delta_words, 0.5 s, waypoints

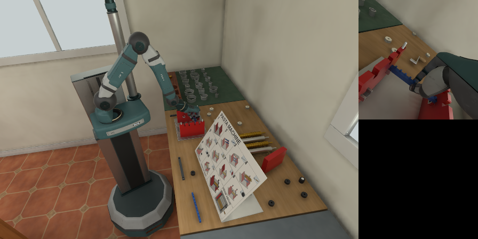R 44 787 992, 9 99 11, 98 -11 14, 0, tips 16 37 124, 16 53 126, 6 45 63. Base. Camera 865, -5 62 78, 100 8 0

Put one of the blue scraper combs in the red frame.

R down 7 away 1 tipleft 1t502522491i504477490m500500500 B500500500
